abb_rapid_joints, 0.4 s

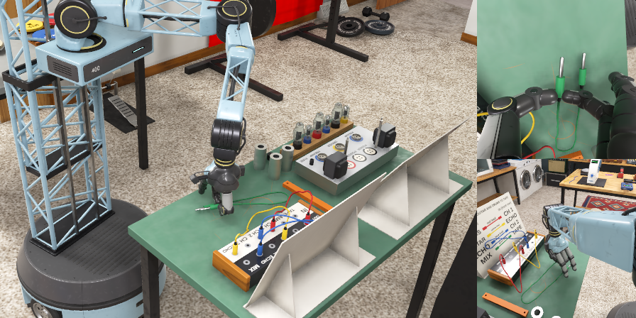R joints -37 88 -69 100 -91 -73 -26, 696 -89 41, -7 4 -100, -80 60 8, 5, tips 0 -10 156, 30 97 175, 0 18 159, -30 95 176. Torso joints 641. Base. Camera 1485 -1294 1184, -43 71 -55, 83 55 5
MoveAbsJ [-36.7,88.2,-69.2,100.2,-90.6,-73.0,-26.1], vmax, fine, tool0;
g_MoveTo 5.3;
Set_thumb [0.0,-10.3,156.1];
Set_index [30.3,97.1,175.3];
Set_middle [0.0,18.4,158.9];
Set_ring [-30.3,95.3,175.6];
Set_torso [641.5];
Set_base [0.0,0.0,0.0];

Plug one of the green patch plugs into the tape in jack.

MoveAbsJ [-37.2,80.7,-70.1,107.3,-81.2,-72.1,-25.7], vmax, fine, tool0;
g_MoveTo 0.0;
Set_thumb [0.0,4.1,146.8];
Set_index [30.3,95.5,175.9];
Set_middle [0.0,-6.0,144.5];
Set_ring [-30.3,94.9,175.8];
